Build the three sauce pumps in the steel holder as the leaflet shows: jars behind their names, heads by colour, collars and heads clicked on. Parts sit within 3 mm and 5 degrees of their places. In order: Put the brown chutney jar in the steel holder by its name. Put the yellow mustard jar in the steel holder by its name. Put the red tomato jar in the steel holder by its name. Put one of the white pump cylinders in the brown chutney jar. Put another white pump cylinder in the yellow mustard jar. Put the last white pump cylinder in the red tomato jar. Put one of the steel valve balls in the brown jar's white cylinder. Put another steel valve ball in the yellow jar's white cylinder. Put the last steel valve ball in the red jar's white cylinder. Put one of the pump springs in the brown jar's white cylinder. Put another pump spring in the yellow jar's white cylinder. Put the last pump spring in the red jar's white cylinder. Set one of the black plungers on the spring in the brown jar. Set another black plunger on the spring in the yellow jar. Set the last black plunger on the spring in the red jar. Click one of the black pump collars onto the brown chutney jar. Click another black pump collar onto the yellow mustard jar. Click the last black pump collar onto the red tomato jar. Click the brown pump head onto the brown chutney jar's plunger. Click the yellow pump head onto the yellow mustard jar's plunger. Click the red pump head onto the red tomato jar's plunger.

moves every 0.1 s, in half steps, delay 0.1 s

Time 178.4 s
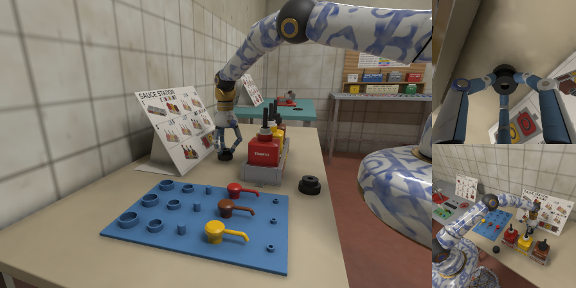C517 R511570458500600500404500528035t500477646i523514646m478513646e550473395

R504410498
R506398499t500520491i474485486m524485487
R509394500t500523489i471483483m527484484
R513392500t500525487i468482480m530482481e517456485
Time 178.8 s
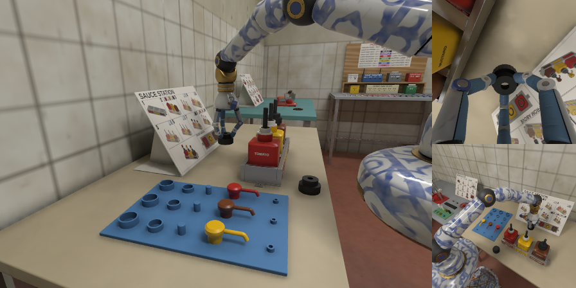C517 R511553458500600500404500528035t500477646i523514646m478513646e553463392

R518392500t500526486i467481478m531481480
R525392497
R535392499
R550396498
